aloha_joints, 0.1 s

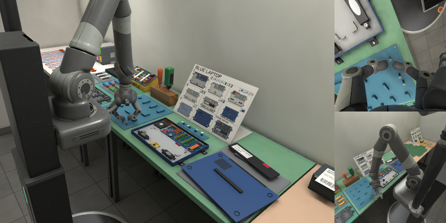R joints -20 31 12 135 -27 19 -105, 376 191 36, 0 0 -100, -88 47 0, 10, tips 0 -18 158, 30 124 157, 0 16 160, -30 123 159. Torso joints 784. Base. Camera -224 -868 737, 56 68 -47, 79 -61 5
[-0.347, 0.533, 0.212, 2.353, -0.478, 0.331, -1.824, 0.06, 0.000, -0.018, 0.158, 0.030, 0.124, 0.157, 0.000, 0.016, 0.160, -0.030, 0.123, 0.159, 0.784, 0.000, 0.000, 0.000]

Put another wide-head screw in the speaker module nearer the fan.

[-0.375, 0.571, 0.181, 2.348, -0.488, 0.287, -1.791, 0.06, 0.000, -0.018, 0.158, 0.030, 0.125, 0.157, 0.000, 0.016, 0.160, -0.030, 0.125, 0.157, 0.785, 0.000, 0.000, 0.000]
